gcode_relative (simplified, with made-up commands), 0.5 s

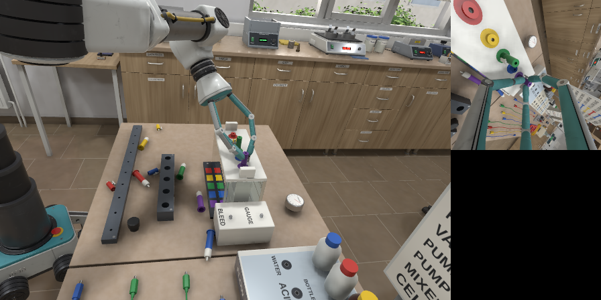R 527 -587 170, 14 -67 -73, -6 -74 67, 10, tips 0 -9 198, 11 6 199, -11 7 199. Base. Camera 151 -961 526, 54 63 -55, 80 -59 10

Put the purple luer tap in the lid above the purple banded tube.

G91 G1 X0.0 Y0.0 Z0.0 A0.0 B0.0 C0.0 S18.5
M100 (thumb) 0.0 -6.4 0.1
M100 (index) 9.0 4.1 1.7
M100 (middle) -8.7 2.7 1.5
